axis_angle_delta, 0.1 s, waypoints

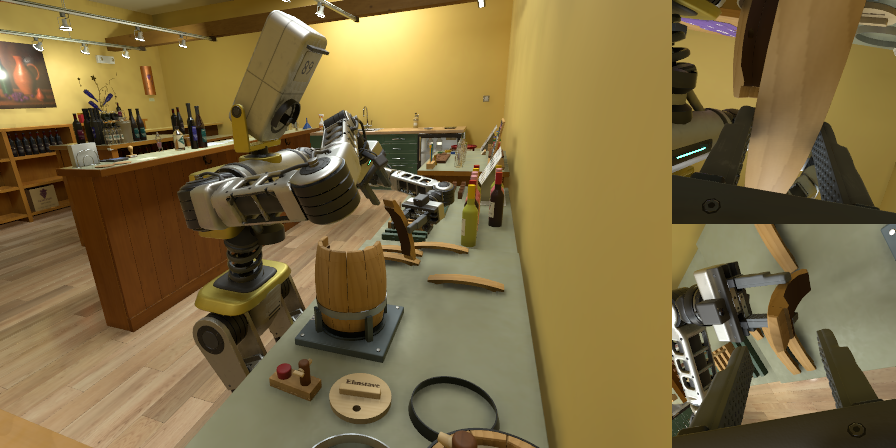R 315 99 337, 26 56 -79, -31 -72 -62, 50. L 354 181 221, -42 -88 -24, 90 -43 0, 44. Base. Camera 557 -791 554, -36 88 -31, 93 37 -5

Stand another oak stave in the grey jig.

right position: 0.1 0.2 -0.2; rotation: 0.54 0.29 -0.79 1.6
left position: 0.0 0.1 0.0; rotation: -0.11 -0.99 -0.11 0.1; gripper: 3.4
base: 0.0 0.0 0.0
